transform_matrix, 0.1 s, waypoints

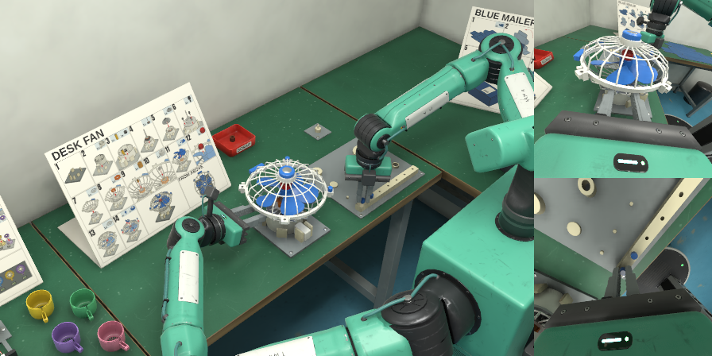R 486 -138 44, 0 0 -100, -73 -69 0, 10. L 588 147 100, -3 -97 -26, -100 3 0, 31. Base. Camera -219 899 1168, 54 -53 -65, -69 -72 1
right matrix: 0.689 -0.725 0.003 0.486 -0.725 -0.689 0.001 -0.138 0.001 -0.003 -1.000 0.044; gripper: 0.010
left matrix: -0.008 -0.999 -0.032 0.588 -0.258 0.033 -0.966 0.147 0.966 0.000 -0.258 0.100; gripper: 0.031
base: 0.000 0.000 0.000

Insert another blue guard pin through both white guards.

right matrix: 0.693 -0.721 0.001 0.487 -0.721 -0.693 -0.003 -0.128 0.003 0.001 -1.000 0.081; gripper: 0.000
left matrix: -0.018 -0.999 -0.031 0.587 -0.271 0.035 -0.962 0.147 0.963 -0.009 -0.271 0.100; gripper: 0.021
base: 0.000 -0.001 0.000
